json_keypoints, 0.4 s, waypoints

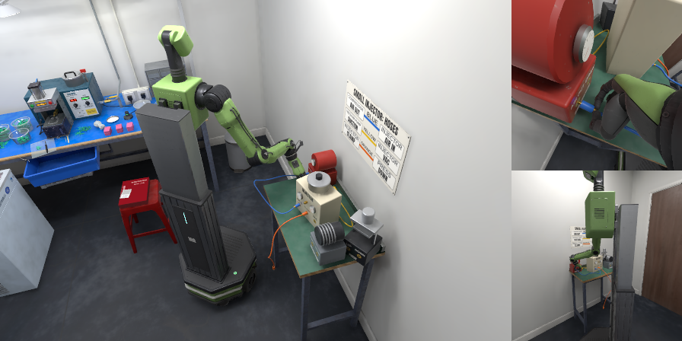R 341 -491 836, 33 -14 -93, -76 -62 -18, 0, tips 18 36 106, 22 55 109, 7 43 71, -10 40 63. Base. Camera -1040 -930 2131, 67 36 -65, 42 -91 -7
{"arm": {"points": [301.0, -474.4, 947.6, 348.6, -485.0, 837.5, 333.3, -497.4, 833.9], "thumb": [18.3, 36.5, 105.8], "index": [21.7, 54.7, 109.0], "middle": [6.5, 43.4, 71.3], "ring": [-10.1, 40.3, 63.3]}, "base": [0.0, 0.0, 0.000]}

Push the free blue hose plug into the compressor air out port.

{"arm": {"points": [307.0, -479.2, 950.6, 354.8, -490.3, 840.6, 339.6, -502.7, 837.1], "thumb": [19.2, 49.1, 99.3], "index": [21.9, 40.2, 99.5], "middle": [6.6, 43.4, 67.8], "ring": [-10.1, 40.8, 60.2]}}
